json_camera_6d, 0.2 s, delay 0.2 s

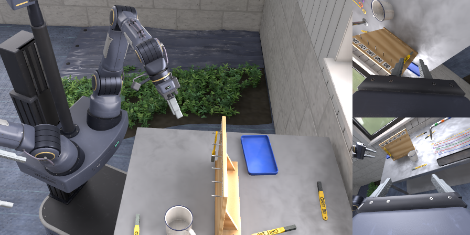R -419 166 958, 85 30 43, -10 89 -44, 110. L 1 -17 1236, 39 85 35, -26 -27 93, 40. Base. Camera 1081, -1 -73 -69
{"right": {"position": [-0.419, 0.166, 0.958], "rotation": [0.515, -0.334, -0.790, -0.096, 0.893, -0.440], "gripper": 0.110}, "left": {"position": [0.001, -0.017, 1.236], "rotation": [-0.885, 0.453, -0.112, -0.255, -0.269, 0.929], "gripper": 0.040}, "base": [0.000, 0.000, 0.000]}

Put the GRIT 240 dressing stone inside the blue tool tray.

{"right": {"position": [-0.419, 0.166, 0.958], "rotation": [0.515, -0.335, -0.789, -0.094, 0.893, -0.441], "gripper": 0.110}, "left": {"position": [0.061, 0.037, 1.232], "rotation": [-0.751, 0.511, 0.419, 0.051, -0.587, 0.808], "gripper": 0.040}, "base": [0.000, 0.000, 0.000]}
